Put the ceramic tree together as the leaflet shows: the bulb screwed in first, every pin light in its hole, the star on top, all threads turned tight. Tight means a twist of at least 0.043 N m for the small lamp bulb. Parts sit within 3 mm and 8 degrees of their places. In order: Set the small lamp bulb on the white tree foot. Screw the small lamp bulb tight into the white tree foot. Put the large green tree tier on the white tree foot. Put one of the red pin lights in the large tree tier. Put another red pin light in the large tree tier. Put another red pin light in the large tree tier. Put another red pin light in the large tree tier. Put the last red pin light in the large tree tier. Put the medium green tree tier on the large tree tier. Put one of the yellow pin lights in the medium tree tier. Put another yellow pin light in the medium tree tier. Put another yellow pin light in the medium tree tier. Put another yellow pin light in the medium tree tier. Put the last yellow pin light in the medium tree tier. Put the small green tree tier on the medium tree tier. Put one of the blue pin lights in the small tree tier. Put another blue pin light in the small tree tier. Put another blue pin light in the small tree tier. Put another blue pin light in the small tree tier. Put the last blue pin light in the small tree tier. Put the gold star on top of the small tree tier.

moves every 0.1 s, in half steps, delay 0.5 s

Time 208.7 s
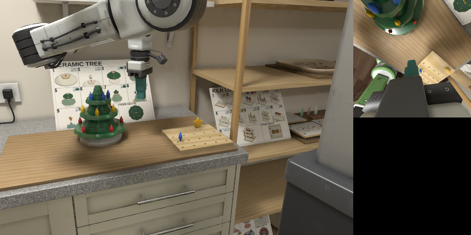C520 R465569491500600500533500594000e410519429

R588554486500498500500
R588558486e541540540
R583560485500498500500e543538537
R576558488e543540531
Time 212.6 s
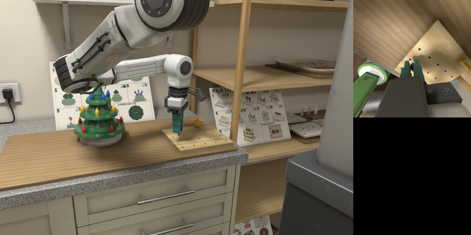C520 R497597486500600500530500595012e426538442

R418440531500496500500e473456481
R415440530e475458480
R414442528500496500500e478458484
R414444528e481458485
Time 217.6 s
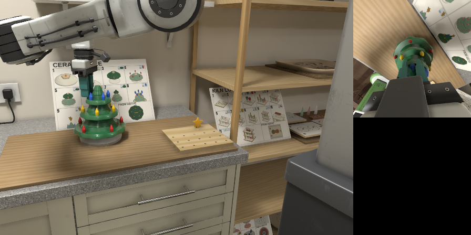C520 R415570499500600500518500598022e405516417

R544470514500538500500
R553486515500538500500
R557498514500538500500
R558506514500538500500e508496525
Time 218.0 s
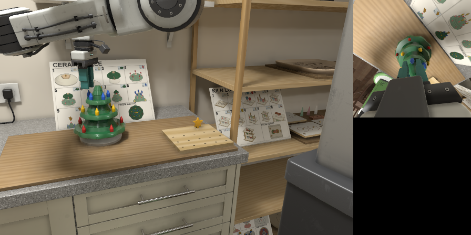C520 R416562499500600500525500597022e404511418

R558508514500536500500
R556510512500536500500
R555514510500538500500
R555518510500538500500
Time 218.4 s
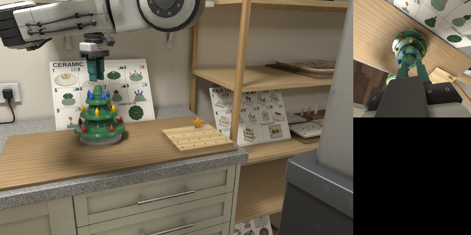C520 R425557502500600500550500586026e404508422

R556518512500536500500
R555518510500536500500
R555518510500538500500
R555518510500538500500e518504532
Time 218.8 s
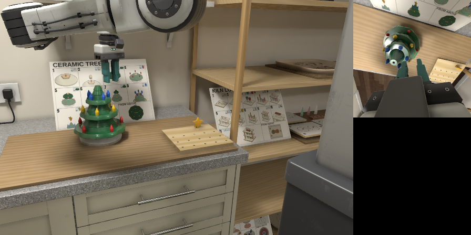C520 R437559505500600500572500570026e407508428

R555520510500538500500e518502532
R555520508500536500500e517504528
R555520508500536500500
R555520508500538500500
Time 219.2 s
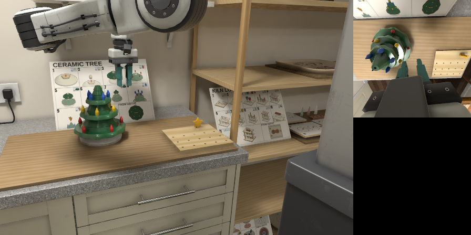C520 R448562507500600500586500551026e410510434

R555520508500538500500
R553520509500536500500
R555520508500536500500
R555522508500538500500
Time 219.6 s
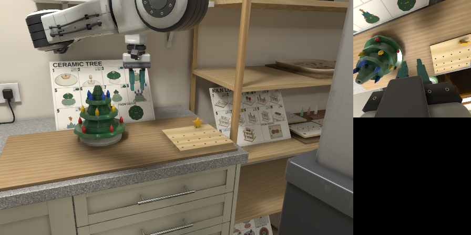C520 R461567509500600500598500522026e413511441

R555522508500538500500e526504532
R555520508499536498500e526502530
R555520508499536498500
R555522508500538500500
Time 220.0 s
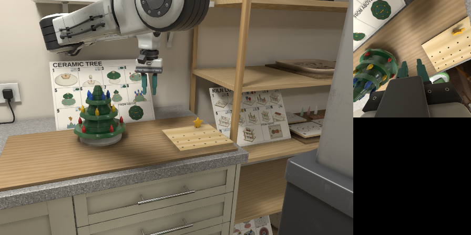C520 R472571511500600500600500495026e418513447

R555522508500538500500
R553520509502536499500
R553522509502536499500
R555522508500538500500
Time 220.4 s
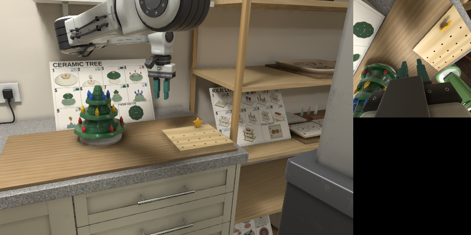C520 R484576513500600500595500468026e424514454

R555522508500538500500e538502530
R553522509500538500500
R553522509500536500500
R555524508500536500500
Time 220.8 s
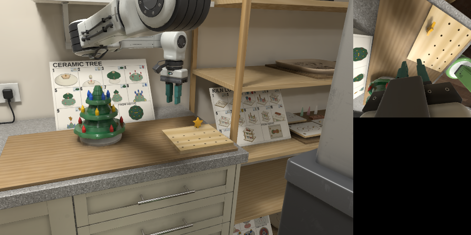C520 R494580515500600500584500446026e431517461

R553524509502536499500
R547522509502534499500
R540522507500530500500
R524520503500518500500
